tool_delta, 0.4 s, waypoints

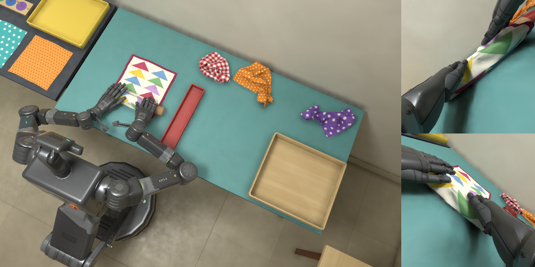R -288 1617 558, -4 99 16, 24 -14 96, 30, tips 57 104 74, 26 144 97, 4 153 102, -18 145 97, -40 124 83. L -426 1638 649, 32 85 41, -51 52 -68, 29, tips 54 -104 74, 27 -143 97, 4 -153 102, -18 -145 98, -40 -124 84. Base. Camera 1626, 1 96 28, 100 -1 0

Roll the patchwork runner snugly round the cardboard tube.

R501498498508501502501t499500500i500500500m500500500r500500500l501496504 L499501502499499500501t498501502i500500500m500500500r500501501l500500500
